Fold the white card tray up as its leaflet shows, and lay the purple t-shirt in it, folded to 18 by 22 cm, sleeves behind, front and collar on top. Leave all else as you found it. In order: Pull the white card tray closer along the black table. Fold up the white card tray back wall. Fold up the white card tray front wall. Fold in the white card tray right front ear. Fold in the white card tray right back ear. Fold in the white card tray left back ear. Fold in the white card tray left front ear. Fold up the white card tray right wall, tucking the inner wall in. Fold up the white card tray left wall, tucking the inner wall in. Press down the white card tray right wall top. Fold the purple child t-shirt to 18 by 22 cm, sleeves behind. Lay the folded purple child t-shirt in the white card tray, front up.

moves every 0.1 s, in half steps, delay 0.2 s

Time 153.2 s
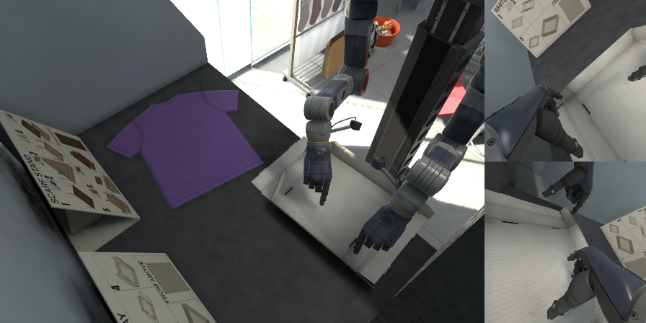C555 R547735396500600499500499400072t515488623i515606624m506544575r490540566l479539559e582713483 L574724350513599511577483562072t515512623i515394623m506456574r490460567l479461559e632712406

R502510500 L498494452506502494500
R502508500 L500496456506502494500
R502508502 L500500462504504494500
R502508502 L501508468502504494500
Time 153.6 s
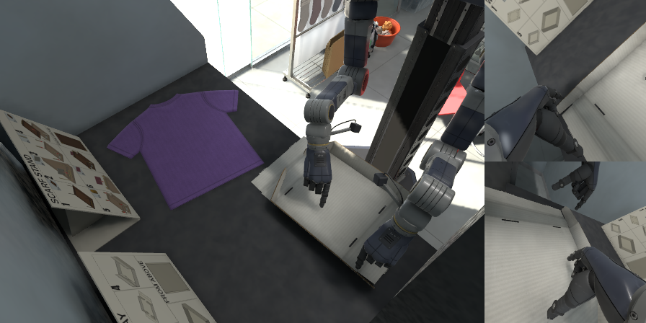C555 R548738396500600499500499400072t515488623i515606624m506544575r490540566l479539559e582713484 L574724339518597515577476559072t515512623i515394623m506456574r490460566l479461559e627708397

R502510500 L501518478502502496500
R502510500 L502530488
R502508502 L504538496
R502508502 L506544502
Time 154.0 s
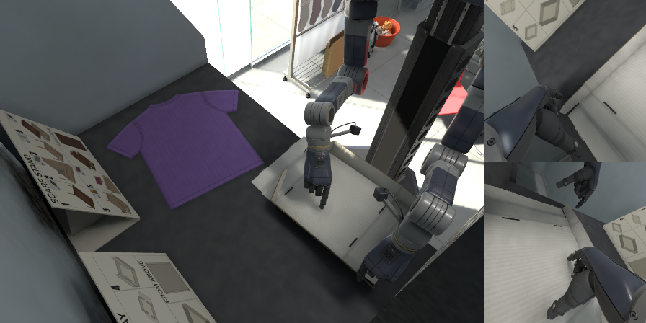C555 R548740395500600499500499400072t515488623i515606624m506544575r490540566l479539559e582713485 L574727333522596517577472557072t515512623i515394623m506456574r490460566l479461559e624705392

R502508500 L506540504
L504522504
R500500502
hold
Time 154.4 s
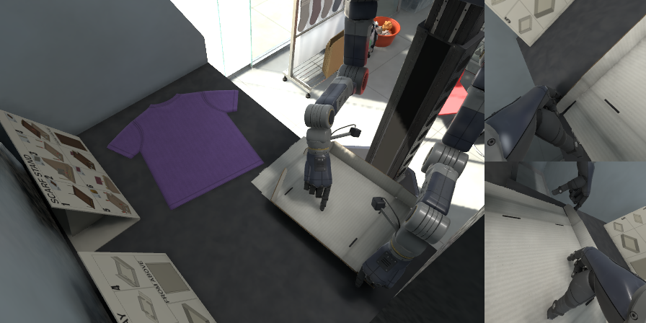C555 R548742395500600499500499400072t515487623i515606624m506544575r490540566l479539559e582714485 L575736332522596517577472557072t515512623i515394623m506456574r490460566l479461559e627707394

L500498502
hold
Rt500501500
hold
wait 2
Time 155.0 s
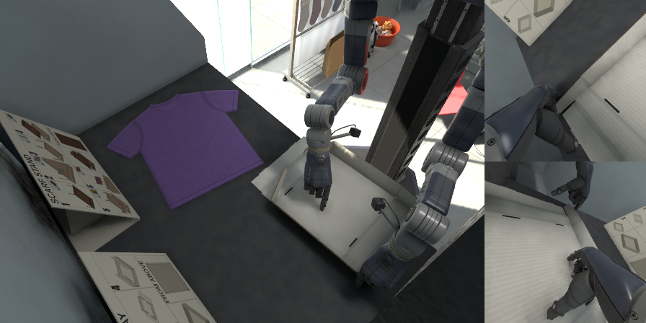C555 R548742395500600499500499400072t515487623i515606623m506544575r490540566l479539559e582714485 L575736332522596517577472557072t515512623i515394623m506456574r490460566l479461559e627707395

R500504502
R500510502
R500512502t500502501
R500514504
R500516504
